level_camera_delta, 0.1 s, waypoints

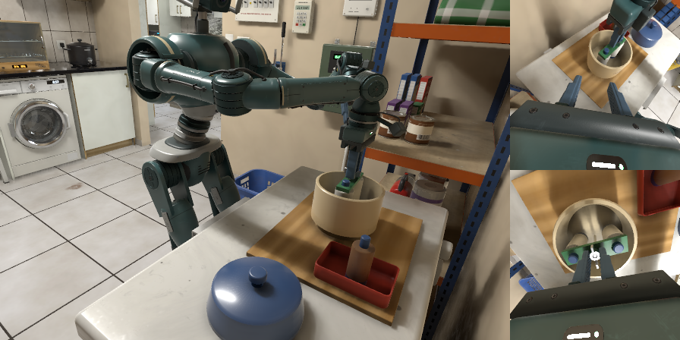R 260 308 702, 0 100 0, -58 0 -82, 17. L 311 223 894, 1 70 -72, -100 0 -1, 48. Base. Camera 1325, 2 41 91, 100 -6 0

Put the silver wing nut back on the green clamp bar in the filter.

R500502500500568500483 L500500500500501500500 B500500500
